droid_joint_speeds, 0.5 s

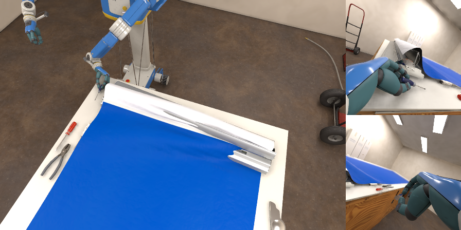R joints 79 95 -89 111 -14 3 127, 621 -265 242, 39 44 -81, 80 28 54, 2, tips 18 34 106, 18 60 108, 7 43 74. L joints 87 5 -123 72 48 -103 -139, 636 63 18, 93 15 -34, 12 -99 -9, 7, tips 16 -37 124, 26 -62 126, 6 -56 125. Torso joints 662. Base. Camera 1366 731 1161, -51 -13 -85, -30 95 4

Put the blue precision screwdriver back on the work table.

[0.00, 0.00, 0.00, 0.00, 0.00, 0.00, 0.00, 0.97, 0.000, 0.000, 0.000, 0.000, 0.000, 0.000, 0.000, 0.000, 0.000, 0.00, 0.00, 0.00, 0.00, 0.00, 0.00, 0.00, 0.86, 0.000, 0.004, 0.000, 0.000, -0.003, 0.001, 0.000, -0.004, 0.000, 0.000, 0.000, 0.000, 0.000]
